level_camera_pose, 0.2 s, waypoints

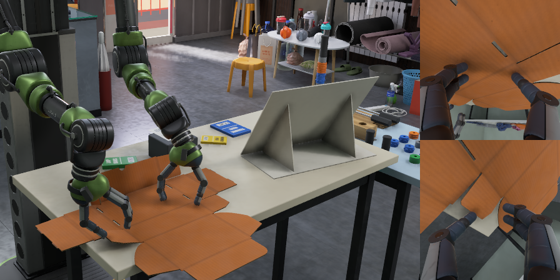R -203 702 1152, 47 88 2, 88 -47 8, 46, tips 0 -33 146, 12 30 146, -12 31 147. L -58 732 1361, -10 91 -40, 99 5 -14, 76, tips 0 47 146, 12 -46 147, -12 -46 147. Base. Camera 1555, 1 38 92, 100 -3 0
R449675538547588502588453508046t500500500i500500500m500500500 L486683590490591460599505486076t500500500i500500500m500500500 B500500500

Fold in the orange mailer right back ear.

R452670541547588503588453507029t500508498m500499500 L486686590490591461599505486075t500501500i500505501
